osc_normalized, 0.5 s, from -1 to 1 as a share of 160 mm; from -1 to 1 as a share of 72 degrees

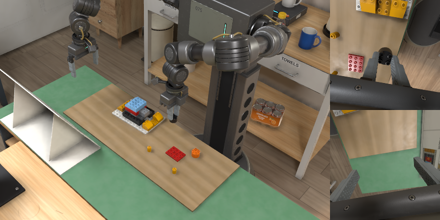R 561 -291 190, 0 0 -100, 100 9 0, 110. L 438 98 107, 0 1 -100, -100 -1 0, 25. Base. Camera 1321 879 1172, -55 -51 -66, -70 71 3

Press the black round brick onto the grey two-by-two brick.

[0.000, 0.000, 0.000, 0.000, 0.000, 0.000, -1.00, 0.135, -0.627, 0.116, -0.001, 0.003, 0.037, 0.99, 0.000, 0.000, 0.000]
